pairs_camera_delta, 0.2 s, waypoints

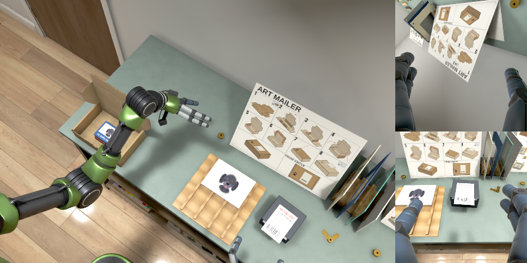R 178 359 1122, 53 -49 69, 83 45 -32, 116, tips 0 -67 145, 12 66 146, -12 66 146. L 9 -68 1311, 88 25 40, -25 -47 85, 126, tips 0 75 145, 12 -74 146, -12 -74 146. Base. Camera 2207, 0 -44 -90

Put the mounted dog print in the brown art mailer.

R: grip=-1 thumb thumb_x=+0 thumb_y=+0 thumb_z=+0 index index_x=+0 index_y=+0 index_z=+0 middle middle_x=+0 middle_y=+0 middle_z=+0 | L: position x=+11 y=+30 z=+5 rotation rx=+6.5 ry=-3.2 rz=+10.5 thumb thumb_x=+0 thumb_y=-1 thumb_z=+0 index index_x=+0 index_y=+0 index_z=+0 middle middle_x=+0 middle_y=+1 middle_z=+0 | base forward=+0 left=+0 turn_left=+0.0
